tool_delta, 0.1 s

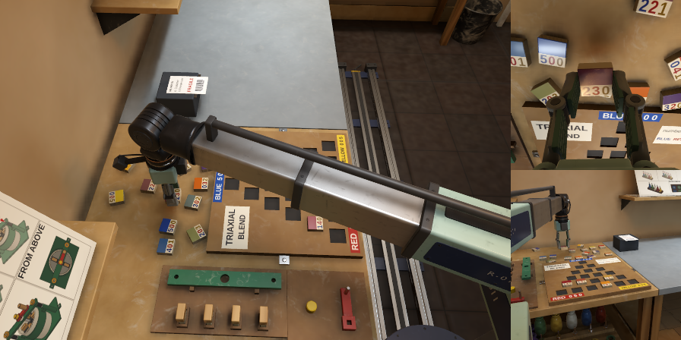R -194 773 518, 0 100 0, -7 0 100, 35. Base. Camera 842, 0 80 60, 100 0 0

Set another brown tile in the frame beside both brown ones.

R434490499501500503491 B500500500
